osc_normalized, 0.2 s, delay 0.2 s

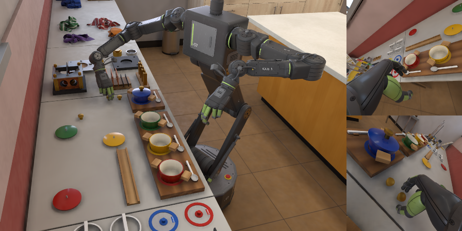R 441 -370 28, -1 0 -100, 20 98 0, 46, tips 15 16 124, 24 77 125, 7 77 125, -10 40 66, -21 39 60. L 387 336 230, 0 1 -100, -100 0 0, 52, tips 15 -13 124, 24 -81 126, 6 -80 125, -10 -40 66, -22 -39 60. Base. Camera 1227 966 936, -58 -59 -56, -73 68 4

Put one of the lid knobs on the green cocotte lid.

[0.000, 0.000, 0.000, 0.000, 0.000, 0.000, 0.34, -0.001, 0.058, 0.000, 0.000, -0.057, 0.000, 0.000, -0.051, 0.000, 0.000, 0.000, 0.000, 0.000, 0.000, 0.000, 0.000, 0.000, 0.000, 0.000, 0.000, 0.000, -0.09, 0.000, 0.000, 0.000, 0.000, 0.000, 0.000, 0.000, 0.000, 0.000, 0.000, 0.000, 0.000, 0.000, 0.000, 0.000, 0.000, 0.000, 0.000]
